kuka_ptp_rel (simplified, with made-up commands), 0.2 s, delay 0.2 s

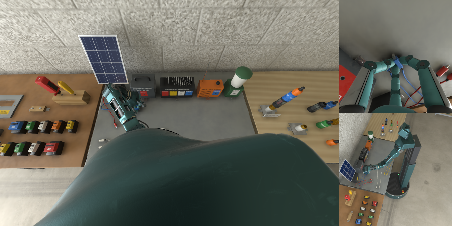R joints -10 28 73 -41 -103 -92, 534 5 15, 0 0 -100, -4 100 0, 6, tips 0 -9 151, 15 9 152, -6 4 151. Torso joints 678. Base. Head -25 64. Camera 86 -26 752, 39 -18 -90, -42 -91 0

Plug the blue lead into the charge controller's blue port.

PTP_REL {A1 -0.01, A2 0.15, A3 1.76, A4 -0.33, A5 -1.43, A6 -1.30}
GRIP(0.0)
